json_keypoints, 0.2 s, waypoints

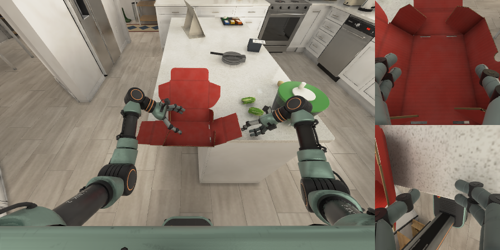R 544 -317 48, 10 53 -84, 4 -85 -53, 50, tips 0 -34 145, 12 33 147, -12 33 147. L 569 34 102, -2 -79 -61, -100 6 -5, 113, tips 0 66 146, 12 -65 147, -12 -63 148. Base. Head 0 52. Camera 128 -3 631, 62 0 -79, 0 -100 0
{"right": {"points": [532.1, -380.0, 149.2, 542.8, -286.9, 66.3, 545.4, -346.6, 29.4], "thumb": [0.0, -34.3, 145.4], "index": [11.5, 32.9, 146.6], "middle": [-11.5, 33.3, 146.6]}, "left": {"points": [571.3, 129.3, 174.9, 503.3, 38.3, 98.2, 635.4, 30.0, 105.5], "thumb": [0.0, 65.6, 146.2], "index": [11.5, -65.3, 146.6], "middle": [-11.5, -62.8, 147.7]}, "base": [0.0, 0.0, 0.000], "head": [-0.001, 0.906]}

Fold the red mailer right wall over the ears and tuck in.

{"right": {"points": [533.1, -378.6, 148.6, 543.8, -285.7, 65.8, 546.3, -345.3, 28.9], "index": [11.5, 32.8, 146.6], "middle": [-11.5, 33.5, 146.7]}, "left": {"points": [587.0, 165.3, 178.2, 517.5, 56.3, 131.1, 651.8, 51.8, 135.3], "thumb": [0.0, 66.7, 145.7], "index": [11.5, -65.4, 146.6], "middle": [-11.5, -64.7, 146.4]}, "base": [0.0, 0.1, 0.000]}
